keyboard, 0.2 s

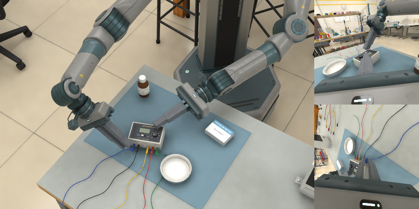R -160 1208 732, 61 75 -26, -74 66 16, 14. L -53 1195 798, -84 16 -52, -52 1 85, 0. Camera 1254, -4 81 59, 100 5 0

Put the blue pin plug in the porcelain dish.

R> d7 f9 s3
